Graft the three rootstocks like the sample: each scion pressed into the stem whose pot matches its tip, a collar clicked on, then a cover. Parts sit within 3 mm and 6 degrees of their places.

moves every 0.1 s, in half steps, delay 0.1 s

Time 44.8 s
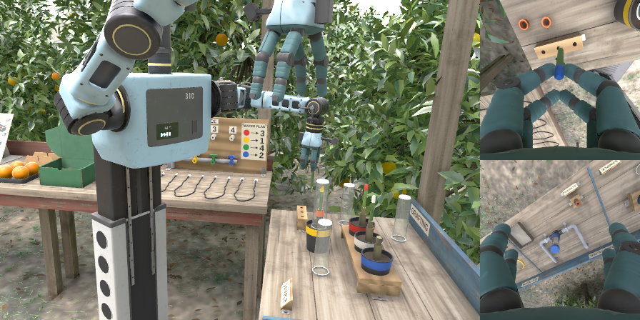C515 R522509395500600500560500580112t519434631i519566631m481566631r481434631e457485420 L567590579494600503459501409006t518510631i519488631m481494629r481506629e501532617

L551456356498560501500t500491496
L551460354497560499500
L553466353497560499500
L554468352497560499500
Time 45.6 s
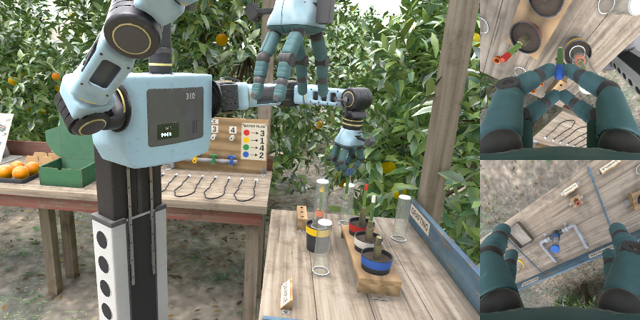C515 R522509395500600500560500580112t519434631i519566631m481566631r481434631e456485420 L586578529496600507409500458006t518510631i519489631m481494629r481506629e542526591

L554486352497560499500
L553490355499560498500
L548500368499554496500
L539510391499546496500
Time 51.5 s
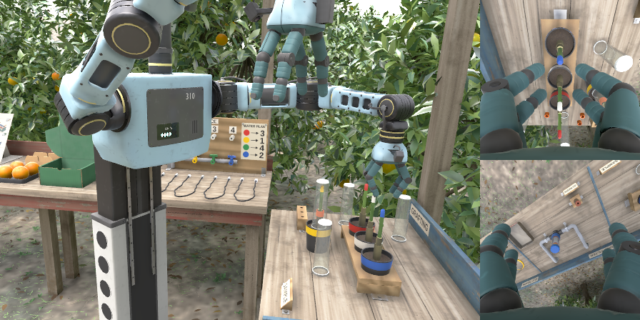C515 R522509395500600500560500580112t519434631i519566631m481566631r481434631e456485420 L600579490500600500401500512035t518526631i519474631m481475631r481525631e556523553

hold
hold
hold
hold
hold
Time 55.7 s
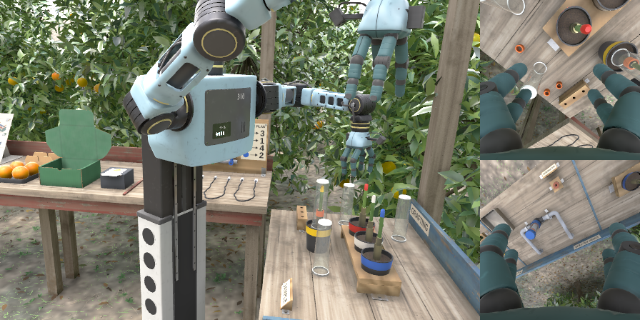C515 R558509405500600500559500581112t519434631i519566631m481566631r481434631e492485429 L603586558503600496423500436077t518546631i519454631m481454631r481546631e552529620

L428558620500448500500
L431564617500448500500e369502523
L436574611499450498500e382498511
L441586602499450498500e398500503
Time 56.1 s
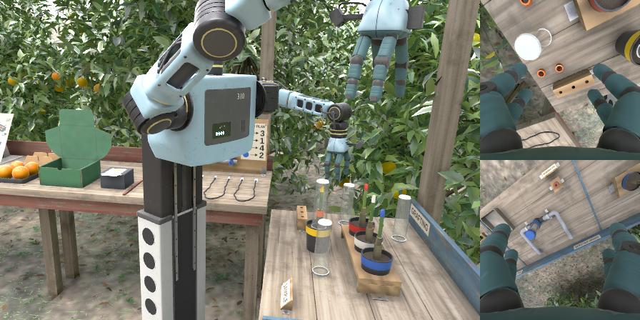C515 R558509405500600500559500581112t519434631i519566631m481566631r481434631e492485429 L590597582505600497449500414077t518546631i519454631m481454631r481546631e528530627

L447600589499450498500e431490499
L455610577501450497500e472472500
L464618561501450497500e518456502
L471618546501454497500e546470502
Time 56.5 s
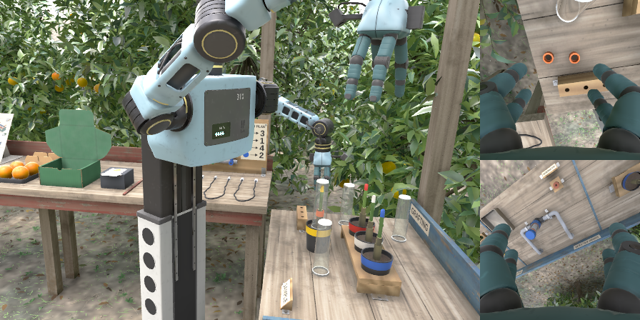C515 R557509405500600500559500581112t519434631i519566631m481566631r481434631e492486429 L582615597507600498477500403077t518546631i519454631m481454631r481546631e515529628

L480606527501460497500e550500502
L488584513501470497500
L493550505499482498500
L496522501499492498500
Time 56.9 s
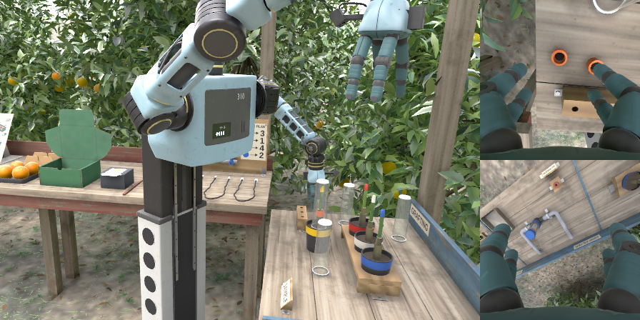C515 R558509405500600500559500581112t519434631i519566631m481566631r481434631e492485429 L579632602508600500499500400077t518546631i519454631m481454631r481546631e522527628

hold
hold
hold
hold
hold
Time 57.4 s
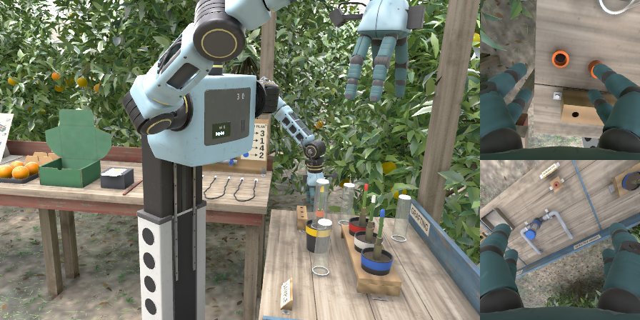C515 R558509405500600500559500581112t519434631i519566631m481566631r481434631e492485429 L579634602509600500501500400077t518546631i519454631m481454631r481546631e523528628

L500518500t500493500i500506500m500507500r500494500
L502536499t500487500i500512500m500513500r500488500
L502548499t500487500i500512500e545512495
L502544499t500488500i500512500m500512500r500488500e551506493
L498534501t500488500i500512500m500512500r500488500e547498493
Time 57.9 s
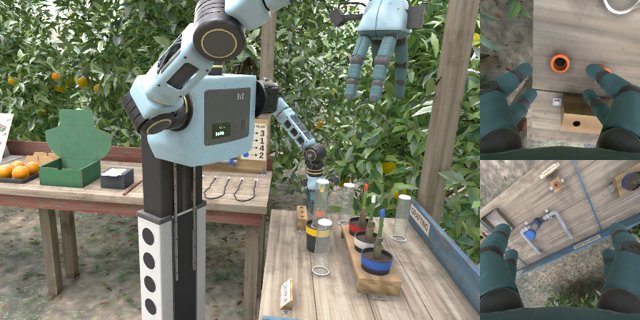C515 R558509405500600500559500581112t519434631i519566631m481566631r481434631e492485429 L579639602509600500501500400058t518536631i519462631m481463631r481537631e527529628

L497520499t500488500i500512500m500512500r500488500e536492494
Lt500488500i500512500m500512500r500488500e522496496
L496502500t500489500i500512500m500512500r500487500
Lt500495500i500510500m500505500r500494500
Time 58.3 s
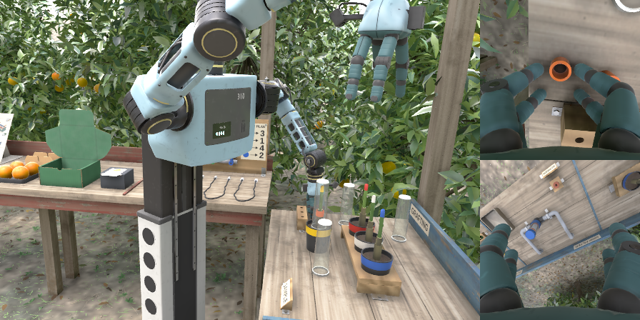C515 R558509405500600500559500581112t519434631i519566631m481566631r481434631e492485429 L580644602509600500501500400031t518522631i519475631m481476631r481525631e534529627

Lt500496500i500505500m500505500r500494500
L498500501t500496498i500505498m500504498r500495498
Lt500489496i500515494m500515494r500485494
Lt500483492i500525488m500523489r500477488
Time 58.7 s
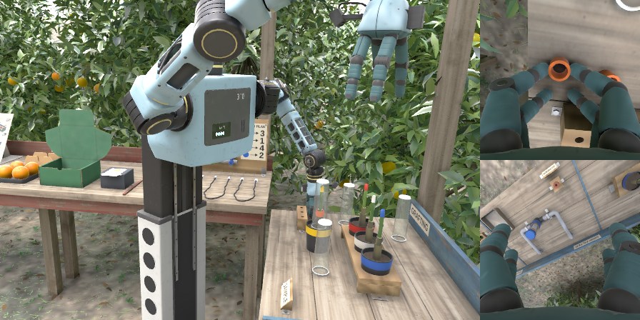C515 R558509405500600500559500581112t519434631i519566631m481566631r481434631e492485429 L579644602509600500501500400021t518518631i519481632m481482631r481518631e534529627

Lt500482492i500527487m500522489r500478488
Li500528487m500515492r500485492
Lm500513493
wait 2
Re503500501 L497464499e490478502
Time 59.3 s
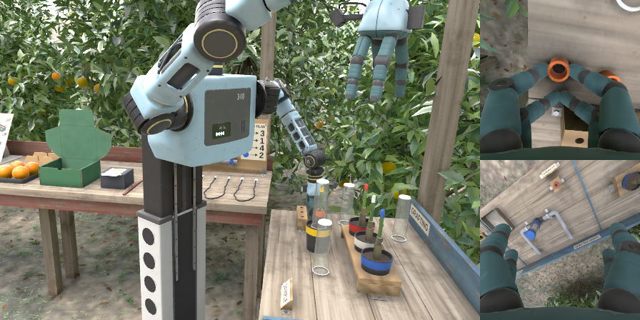C515 R558509405500600500559500581112t519434631i519566631m481566631r481434631e492485429 L579644602509600500501500400018t518515630i519481631m481495626r481505626e534529627

L498428494e469460503
Re500500500 L502392482e451448506
L506372466e446452504
Re499496498 L510368443e454466503
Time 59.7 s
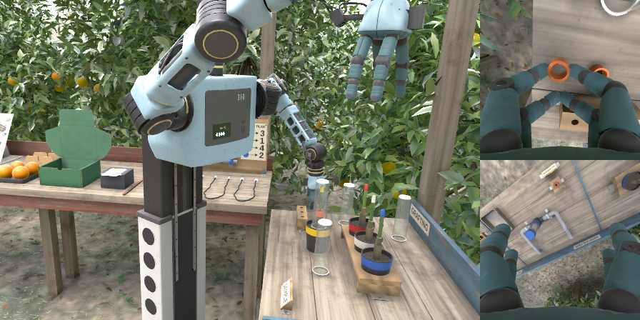C515 R558509405500600500559500581112t519434631i519566631m481566631r481434631e492486429 L580634601509600500501500400018t518515630i519481631m481495626r481505626e530523627

L514374424e476482499
L520386407e500496500
L523398394e533508496
L525410381e559516497
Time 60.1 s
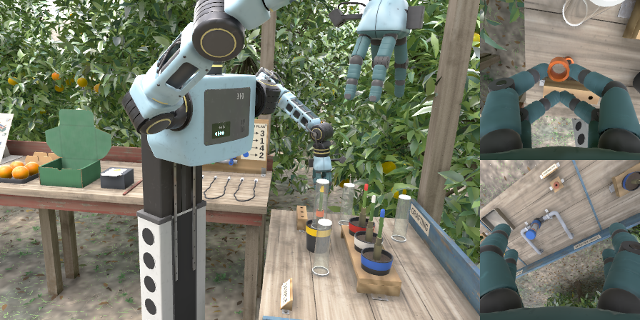C515 R557509405500600500559500581112t519434631i519566631m481566631r481434631e492485429 L582613589509600500501500400018t518515630i519481631m481495626r481505626e524519627

L524420375e586524488
L526428368e609532477
L527436365
L529444360
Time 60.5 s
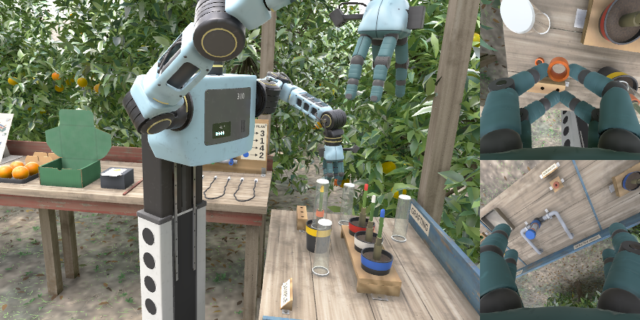C515 R558509405500600500559500581112t519434631i519566631m481566631r481434631e492485429 L587599569509600500501500400018t518515630i519481631m481495626r481505626e536522626

L529450358
L528458356
L528462356
L527468359
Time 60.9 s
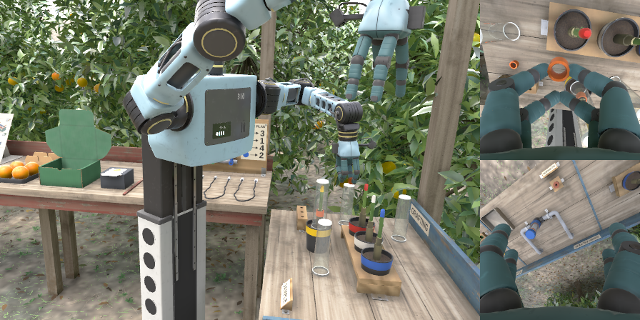C515 R558509405500600500559500581112t519434631i519566631m481566631r481434631e492485429 L592590545508600500501500400018t518515630i519481631m481495626r481505626e560527616

L526474363
L523482382499500498500
L517488405e556504412
L509492441e532498445
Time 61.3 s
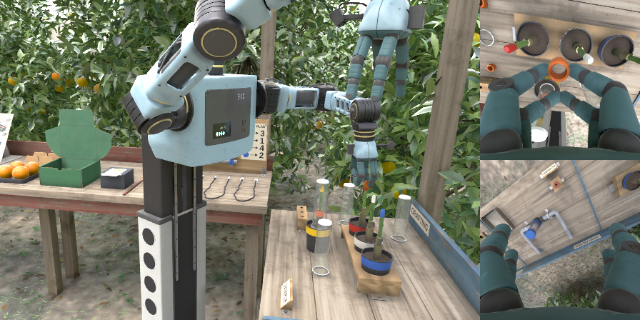C515 R558509405500600500559500581112t519434631i519566631m481566631r481434631e491485429 L598586522508600501502501400018t518515630i519481631m481495626r481505626e578530597

hold
hold
hold
hold
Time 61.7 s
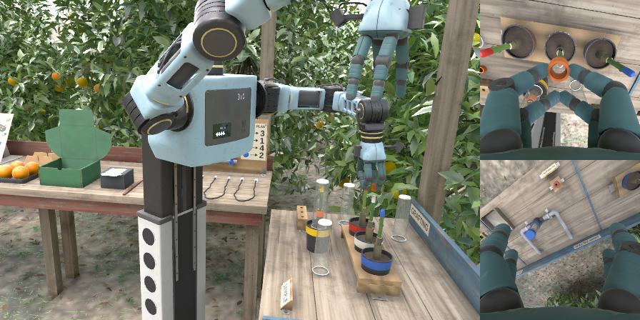C515 R558509405500600500559500581112t519434631i519566631m481566631r481434631e491485429 L599585514509600501502501400018t518515630i519481631m481495626r481505626e582529590

hold
L495504498
L492510497
L492516497
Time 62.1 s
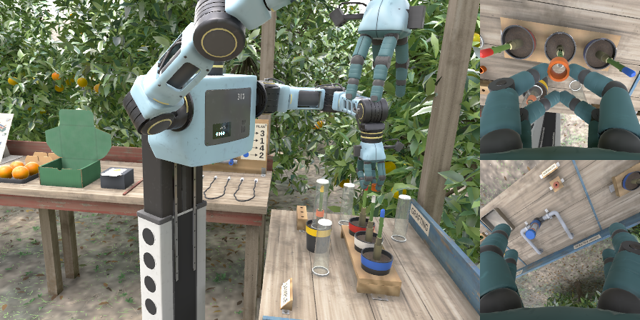C515 R558509405500600500559500581112t519434631i519566631m481566631r481434631e491485429 L599585514509600500502500400018t518515630i519481631m481495626r481505626e582529590

L495524498
L496546500
L497570499
L498586501
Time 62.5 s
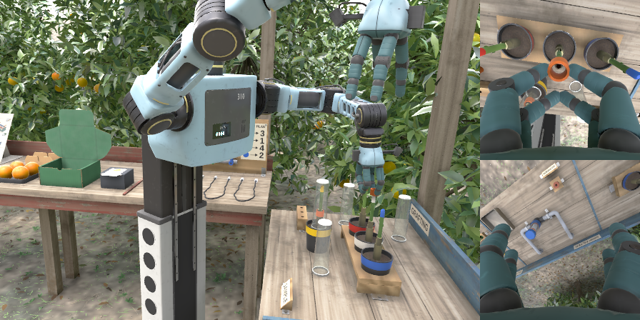C515 R558509405500600500559500581112t519434631i519566631m481566631r481434631e491485429 L598589514509600500501500400018t518515630i519481631m481495626r481505626e582531589

L498588501t500484494i500528486
L496572501
L496552501
L496528501
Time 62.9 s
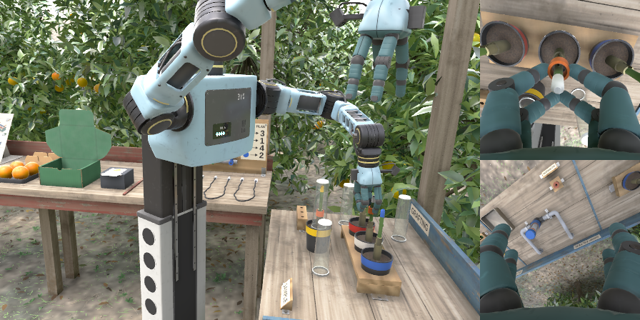C515 R558509405500600500559500581112t519434631i519566631m481566631r481434631e491485429 L598604514508600501502500400018t518516630i519482631m481495626r481505626e582535588

hold
hold
hold
L497502499
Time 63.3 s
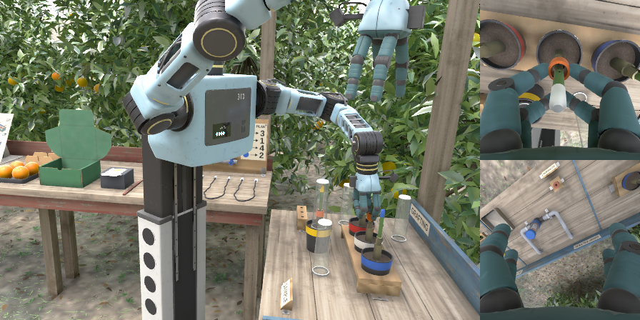C515 R558509405500600500559500581112t519434631i519566631m481566631r481434631e491485429 L598608514509600500501500400018t518516630i519482631m481495626r481505626e582536588

L498508501
L498516501499500498500
L496522500500500494500
L496528500499500485500
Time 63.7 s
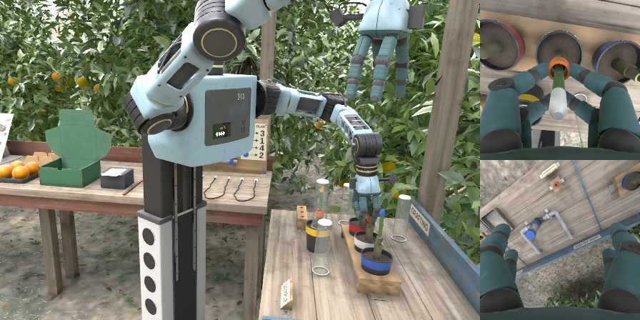C515 R558509405500600500559500581112t519434631i519566631m481566631r481434631e491485429 L598610514509600500501500400018t518516630i519482631m481495626r481505626e582537588

L496530500501500480500
L496524500501500485500
L496514500501500491500
L497506499
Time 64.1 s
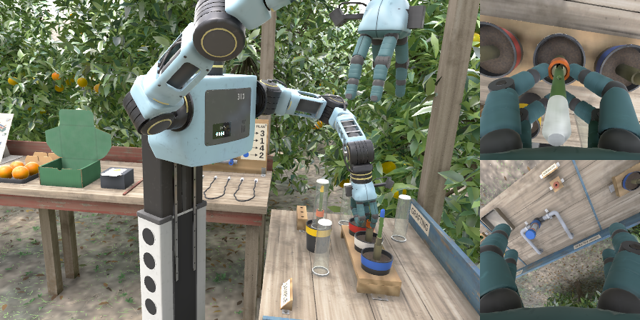C515 R558509405500600500559500581112t519434631i519566631m481566631r481434631e491485429 L598614514518598501502500400018t518516630i519482631m481495626r481505626e582539587

L498502501
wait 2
L498500501t500491497i500515495m500507497r500493497
L498496501t500499500i500499500m500501500r500501500
L496482501t500502500i500498500m500498500r500502500
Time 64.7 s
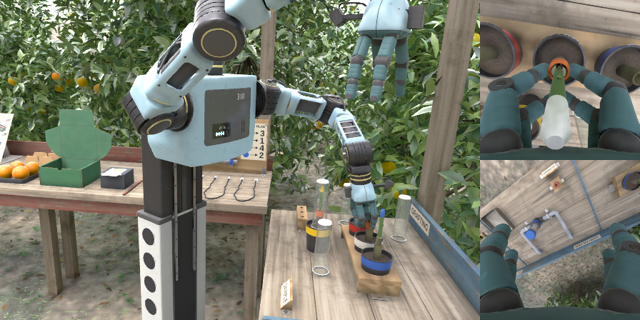C515 R558509405500600500559500581112t519434631i519566631m481566631r481434631e491485429 L598615514519598501501500400019t518516630i519481631m481494626r481506626e582539587

L497468503t500504500i500496500m500496500r500504500
L497470503
hold
Li500501500m500493502r500507502
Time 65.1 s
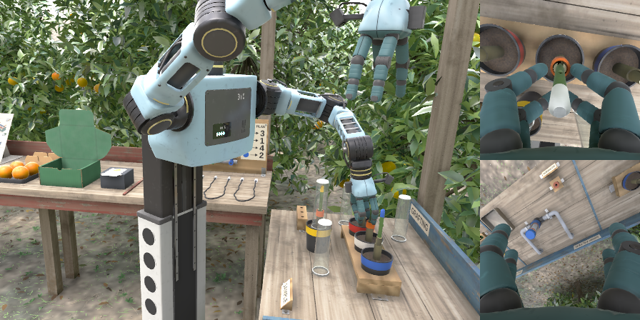C515 R558509405500600500559500581112t519434631i519566631m481566631r481434631e491485429 L598611514519598500501500400025t518520631i519478631m481491627r481509627e582538588

Lt500501500i500501500m500491503r500509503
Lt500501500m500490503r500510503
Lm500492503r500507503
Lt500496500i500505500m500500502r500500502
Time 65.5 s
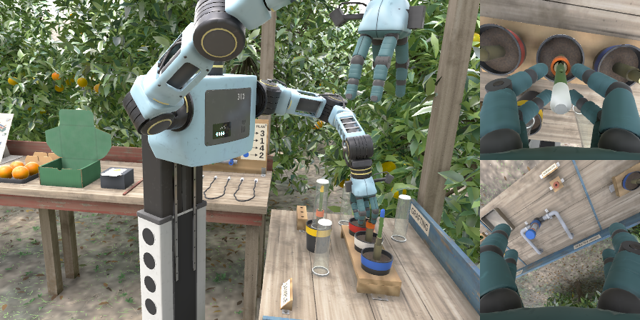C515 R558509405500600500559500581112t519434631i519566631m481566631r481434631e491485429 L598611514519598501502500400027t518521631i519478631m481482629r481518629e582537588

Lm500502501
L497500499m500503501
Lt500496500i500505500m500504500r500496500
Lt500500501i500501500m500501500r500499500
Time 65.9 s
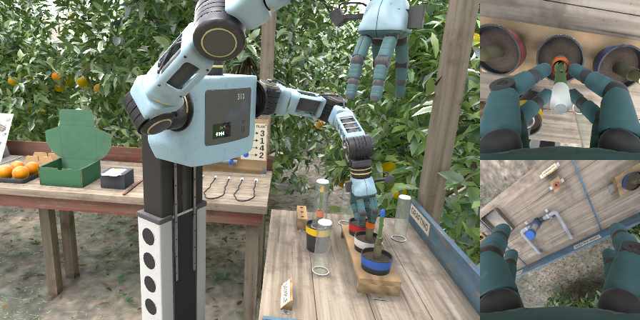C515 R558509405500600500559500581112t519434631i519566631m481566631r481434631e491485429 L598611514519598501502500400019t518517631i519482631m481483631r481517631e582537588

Lt500497499i500506498m500506498r500493498
Lt500498500i500502500m500502500r500498500
Lt500496498i500506498m500506498r500494498
Lt500493497i500511496m500511496r500490496
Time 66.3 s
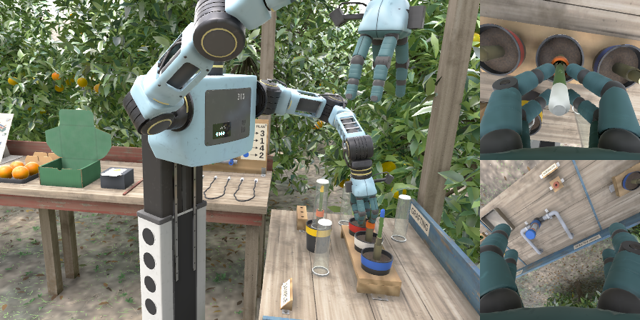C515 R558509405500600500559500581112t519434631i519566631m481566631r481434631e491485429 L598611514519598501502500400012t518514630i519487630m481487630r481513630e582538588

Lt500499500i500501500m500501500r500499500
Lt500497499i500506498m500505498r500495498
L497500499t500493498i500512495m500508497r500491497
L497504499t500491497i500514494m500511495r500488495
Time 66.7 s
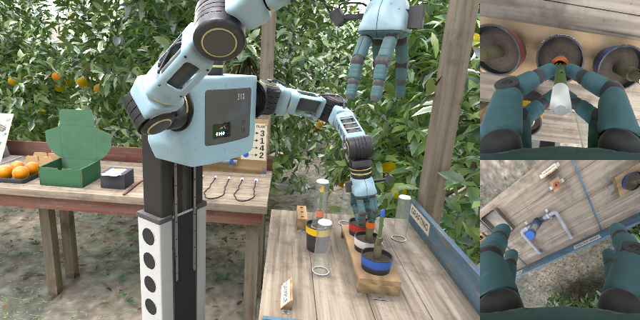C515 R558509405500600500559500581112t519434631i519566631m481566631r481434631e491485429 L598611514519598501502500400008t518512630i519488630m481492629r481508629e582538588

L497508499i500514494r500490496
L498516501t500494498i500511495m500507497r500493497
L498528501t500497499i500508497m500504499r500497499e503502492
L498534501t500499500i500505499m500501500r500499500
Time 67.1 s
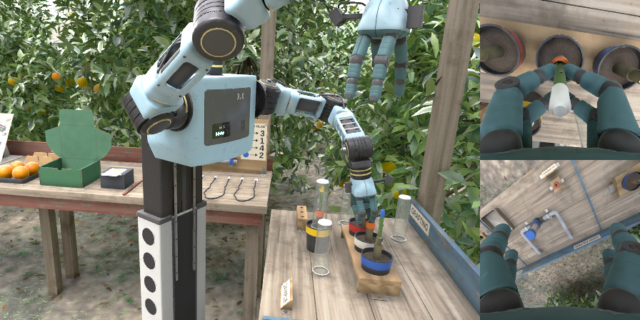C515 R557509405500600500559500581112t519434631i519566631m481566631r481434631e491485429 L598611514520598500502500400005t519510629i519489629m481494628r481506628e582538588

Li500504499m500500501r500501500
Lt500498500i500506499m500502499r500498499
Lt500497500i500509498m500505498r500495498
Lt500495499i500512497m500508496r500492496
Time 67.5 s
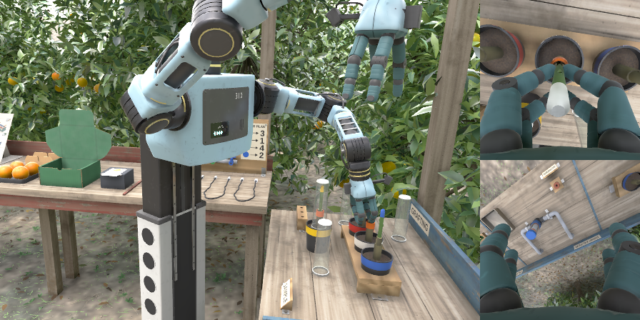C515 R557509405500600500559500581112t519434631i519566631m481566631r481434631e492485429 L598612514522598500502500400005t519509628i519488628m481493629r481507629e582537587

Lt500494498i500515495m500510495r500490495
L499524503t500495499i500511497m500508497r500493497
L499494503t500498500i500504499m500502499r500498499
L499454503t500501500i500499500m500498500r500502500
L498406501t500503500i500496500m500496500r500504500
L497364503499498503500t500505500i500495500m500494501r500505501
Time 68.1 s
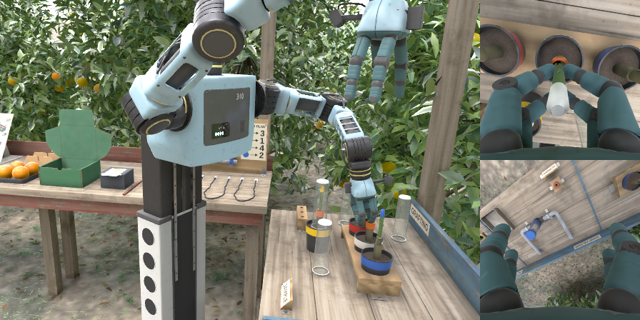C515 R558510405500600500559500581112t519434631i519566631m481566631r481434631e492486429 L598610514520598501501500400007t519510629i519487629m481493629r481507629e582537587

L495352508500486500500t500519502i500480501m500479502r500521502
L502356516501470502500t500530502i500469502m500468502r500533502
L517376538501452502500t500529502i500472502m500468502r500533502
L535400564500440504500
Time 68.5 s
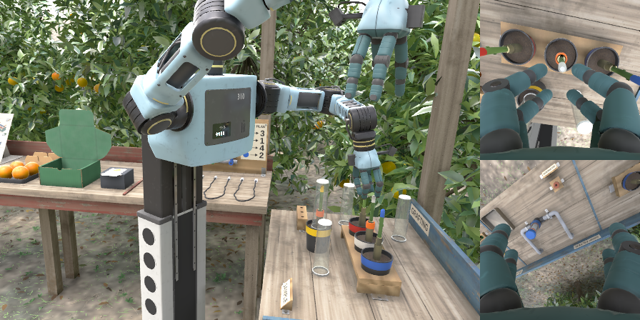C515 R557509405500600500559500581112t519434631i519566631m481566631r481434631e491485429 L598587515519598501508500400038t519527631i519472630m481477631r481522631e581531591

L548432591500434504500t500509500m500488500r500512500
L554458608500430504500
L556484618499430503500r500503500
L556506618499430503500
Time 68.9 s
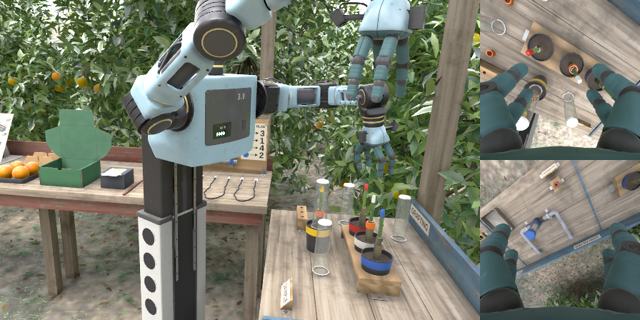C515 R558509405500600500559500581112t519434631i519566631m481566631r481434631e491485429 L606574528515599507544499410075t519546631i519455631m481455632r481545631e577527598

L557528615501430502500
L555544609501430502500m500499500
L553560604501430502500
L549572599498430501500
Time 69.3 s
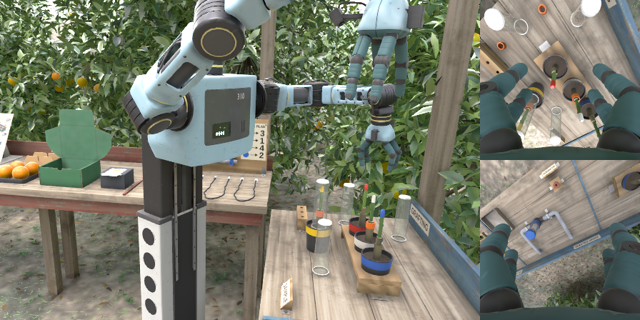C515 R558509405500600500559500581112t519434631i519566631m481566631r481434631e491485429 L616577548509599511576500435076t519546631i519454631m481455631r481546631e570527607

L544586590498430501500
L538596582497430499500
L532606571497430499500
L528612560497430499500
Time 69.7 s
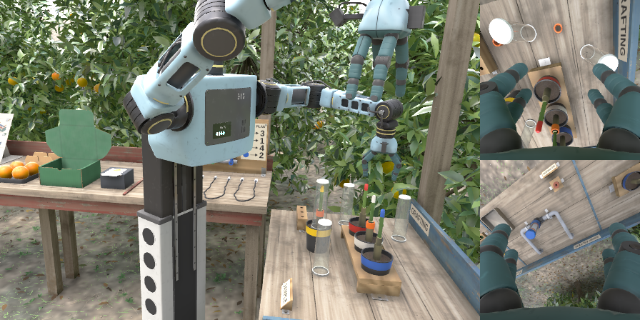C515 R558509405500600500559500581112t519434631i519566631m481566631r481434631e491485429 L624591564503599512596501471076t519546631i519454631m481454631r481546631e567528610

L523620549497432499500
L518624540499432498500
L514626531499432496500e530526467
L508624521499434496500e529528463
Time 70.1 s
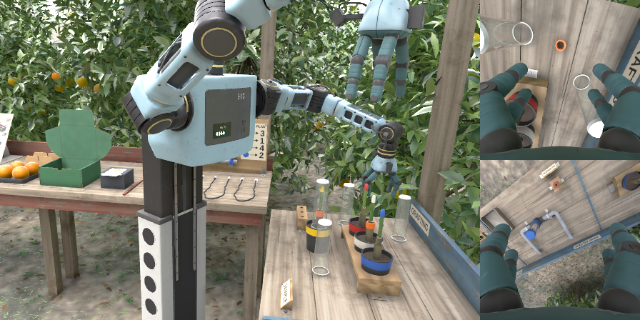C515 R558509405500600500559500581112t519434631i519566631m481566631r481434631e491485429 L629609572498599511600501507076t519546631i519454631m481454631r481546631e569531607

L504608511499442496500e528528461
L500586506499454496500
L499552503499470496500
L496524501
